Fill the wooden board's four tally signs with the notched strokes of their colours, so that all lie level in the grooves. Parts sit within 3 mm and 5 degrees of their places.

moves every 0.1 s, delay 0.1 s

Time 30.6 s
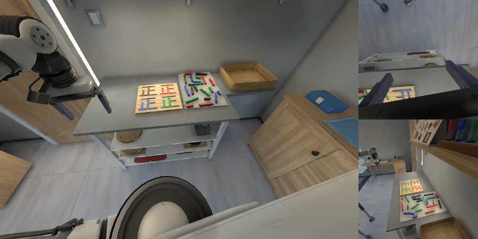C550 R423579320500600500404500471110e416541233 E484549

hold
Re497506502
Re492517505
Re490523508
Re492519507
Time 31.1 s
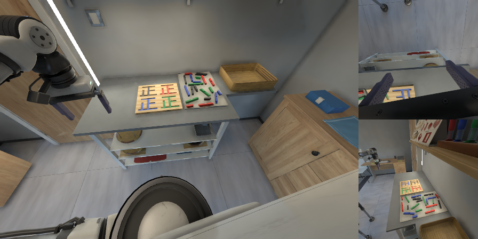C550 R423579320500600500404500472110e414544234 E484549

hold
hold
hold
B501499500
B505495500
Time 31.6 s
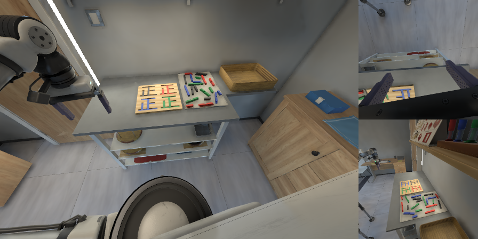C550 R423579320500600500404500471110e412549236 E484549

B511489500
B517483500
B522478500
B526474500
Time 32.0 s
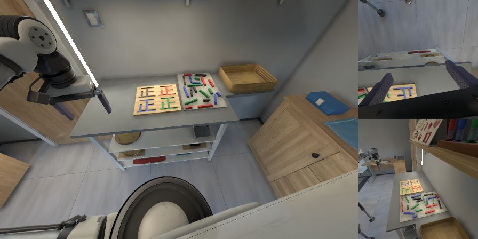C549 R423579320500600500404500471110e412549236 E484549

B530469499
B534465499
B537462500
B540460500
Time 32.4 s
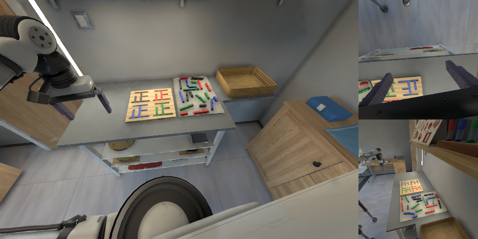C549 R423579320500600500404500472110e414549239 E484549

B541459500
B542458499
B542458499
B542458500
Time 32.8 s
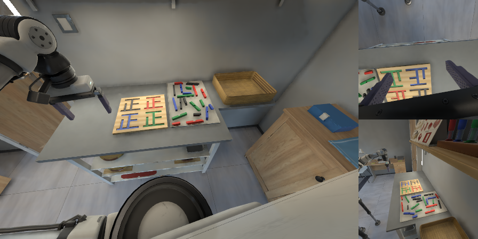C550 R423579320500600500404500472110e412549236 E484549

B540460500
B538462500
B534465499
B531468500
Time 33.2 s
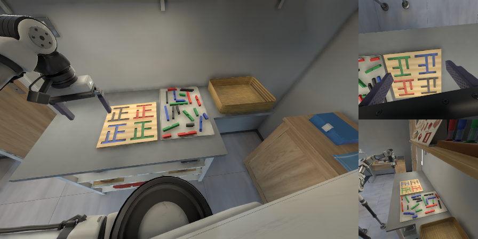C550 R423579320500600500404500472110e412549236 E484549

B527473500
B523478500
B517483499
B512488500
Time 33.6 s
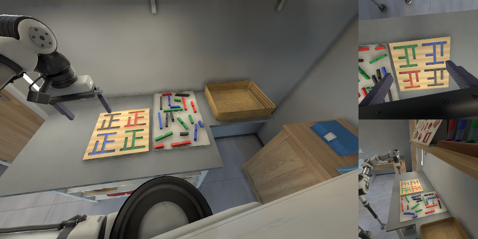C550 R423579320500600499404500472110e412549236 E484549

B506493500
hold
hold
hold
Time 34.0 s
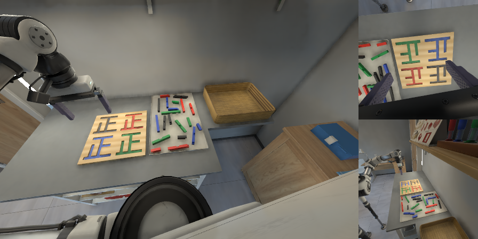C550 R423579320500600500404500472110e412549236 E484549

hold
hold
E508495
E530482
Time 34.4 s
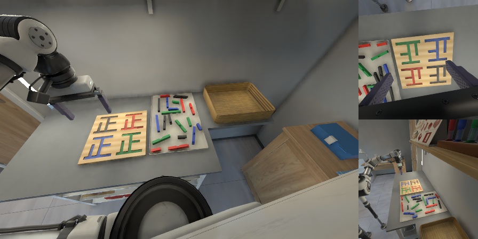C550 R423579320500600500404500471110e412549236 E484549

E556466
E571457
E564461
hold
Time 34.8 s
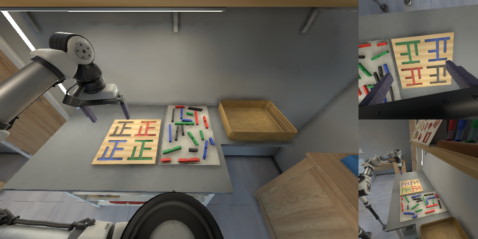C543 R441581332500600500401500489110e415551251 E495543

hold
hold
hold
hold
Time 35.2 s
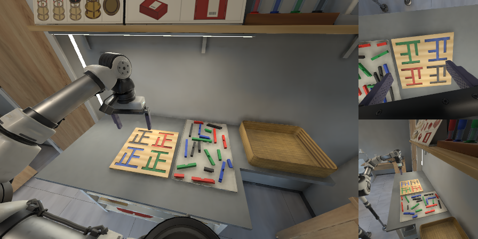C538 R456583339500600500400500503110e419553262 E503538

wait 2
R503504501500500500460
R507509502500501500460
R518516506500502500460
R529522510500503500460
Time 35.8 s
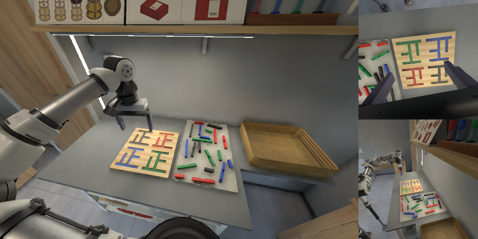C538 R458586340500600500400500504096e419553263 E503538

R542529514500504500460
R551534517500505500460
R557537519500505500461
R558539519500505500500
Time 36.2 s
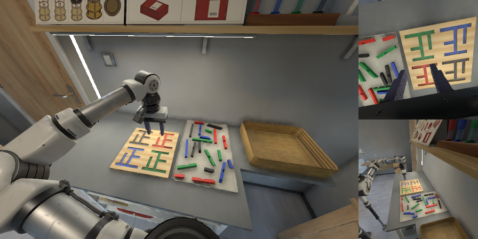C538 R477599346500600499401500511041e421557275 E503538

R558540519501506500500
R559540519501506500500
R558538519501506499500
R555536518500505499500
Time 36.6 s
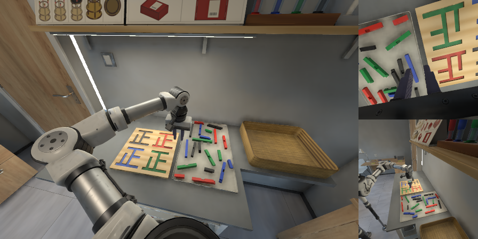C538 R499614354499600500402499518024e431562297 E503538

R545533515500504500500
R535529512501503500500
R521522508501502499500
R510516505
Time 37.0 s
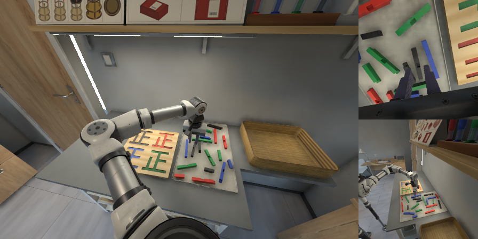C538 R520630361499600500403499525024e443568313 E503538

R503509502
R501503500
R500501500
hold
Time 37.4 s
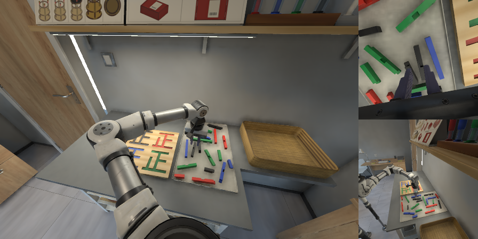C538 R522633361500600500403500525024e445570315 E503538

hold
hold
R500508502500501500500
R500516505
R500520507500501500500
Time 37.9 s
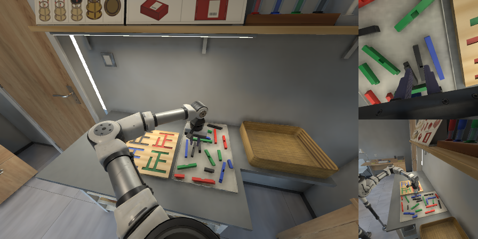C538 R522635362500600500403500526024e445571315 E503538

R500518507
R500511503
hold
R500500500
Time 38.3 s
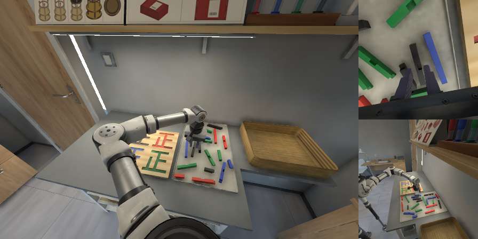C538 R522642364500600500404500527024e446575316 E503538

hold
R500501501
R500506500
R500512500
R500515500
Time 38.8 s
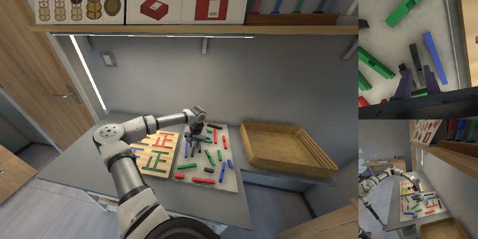C538 R522643364500600500404500527024e446575316 E503538

R500514500
R500509500
hold
hold
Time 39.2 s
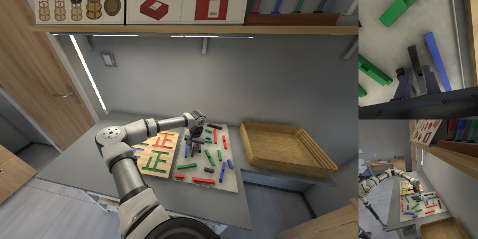C538 R522648364500600500404500527024e446578316 E503538

R500500500500500500476
hold
hold
hold
hold
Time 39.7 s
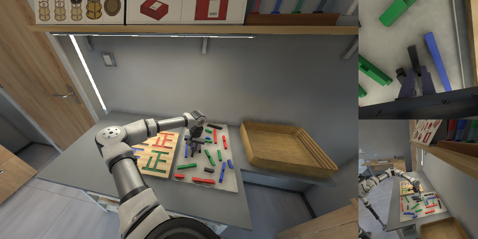C538 R522648364500600500404500527013e446578316 E503538

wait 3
R500495500
R499489500
R497481501500498500500
R492477504500495500500
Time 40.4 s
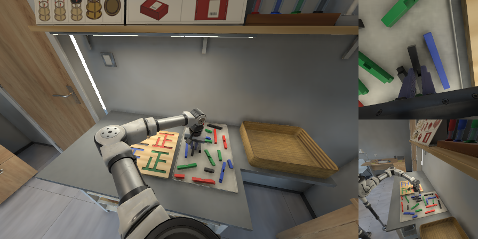C538 R521645364500600500404500526013e446577316 E503538

R480477510500488500500
R467481516500481500500
R453489522500472500500
R443496527500466500500
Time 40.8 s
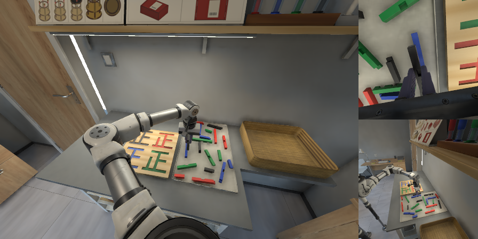C538 R511636369500600500400500505013e443572313 E503538

R437499530500462500500
R435499530500461500500
R435500530500461500500
R435500531501461500500
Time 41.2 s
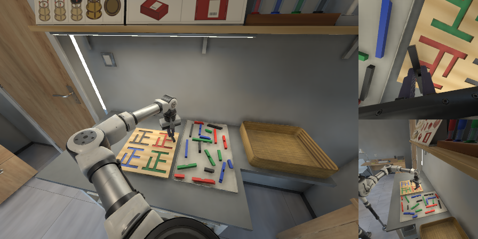C538 R483636381500600500413500450013e436571306 E503538

R435500531501461501500
R436500530500462501500
R441502528500465500500
R449503525501469500500
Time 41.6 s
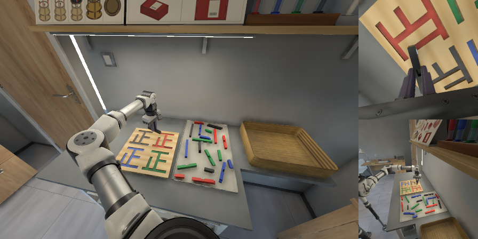C538 R455636394500600499454499411013e436572306 E503538

R463505519501477501500
R477506513501485501500
R489506507500493501500
R496506503500498500500
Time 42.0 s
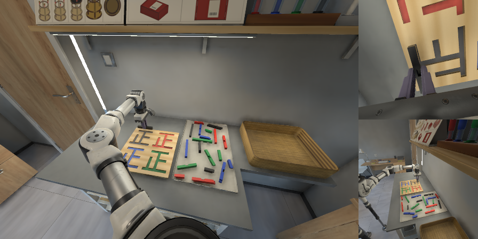C538 R441637400500600500482500402013e440575310 E503538

R500504501
R501503500
hold
hold
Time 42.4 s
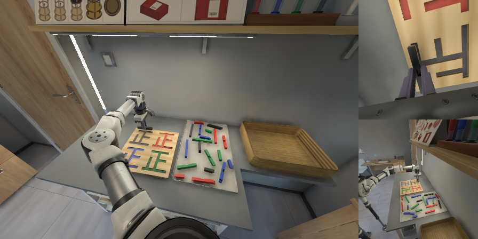C538 R441640401500600500484500401013e440576311 E503538

hold
R500501500
R499503500
R499505499
R500506499
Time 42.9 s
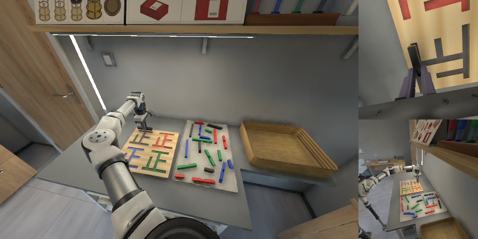C538 R440640401500600500484500401013e440576311 E503538

R500506500500500501500
R500506500
R500506500
R499506499
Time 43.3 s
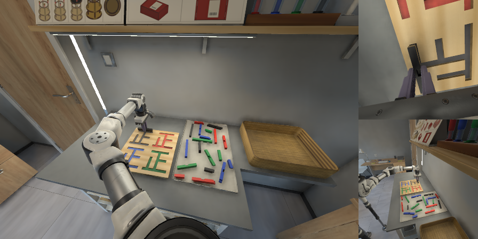C538 R440643401499600500484500401013e440577311 E503538

R499505500
R500504500
R500504500
R500503500
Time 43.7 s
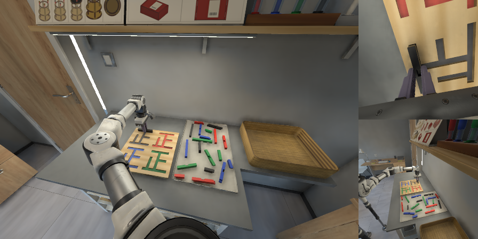C538 R440645401499600500484500401013e440578311 E503538

R500503500
R500503500
R500503500
R500502500
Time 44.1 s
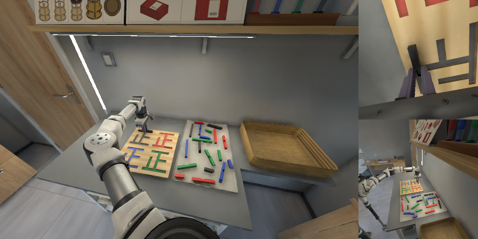C538 R440646401499600500484500401013e440579311 E503538

hold
hold
R500500500500500500511
hold
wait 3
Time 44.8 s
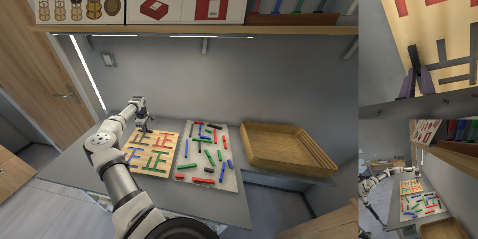C538 R440647401499600500484500401014e440579311 E503538

hold
R500499500
R500497500
R500493500
R503488499500499500500
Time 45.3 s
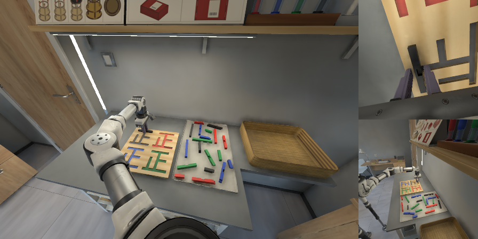C538 R440646401499600500484500401024e440579311 E503538

R507485497500496500500
R519486493500490500500
R533489488500483500500
R548493483500475500500
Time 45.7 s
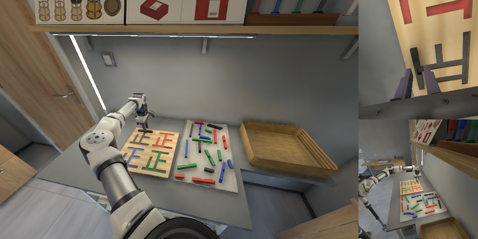C538 R444641399499600500491500400024e439576310 E503538

R558497479500469499500
R565499476500466499500
R567500475499465499500
R568501475499464499500
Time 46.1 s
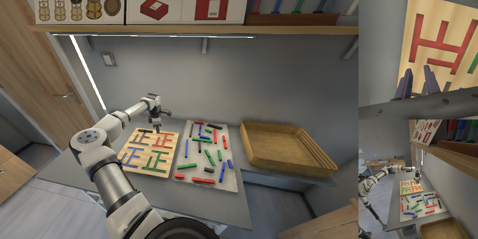C538 R468639391499600500533501406024e437571307 E503538

R568501476500464499500
R568500475500464499500
R567500475500464499500
R566501476500465500500
